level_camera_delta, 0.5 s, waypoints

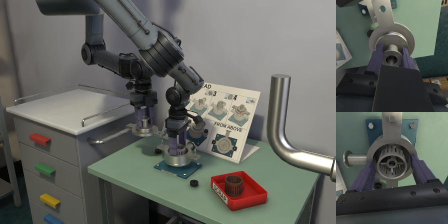R 31 509 1070, 0 100 0, -43 0 -90, 74. L -98 424 1126, 0 100 0, -85 0 -52, 37. Base. Camera 593, 0 32 95, 100 1 0

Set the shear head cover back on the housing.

R506452482500482500500 L500498500500500500483 B500500500
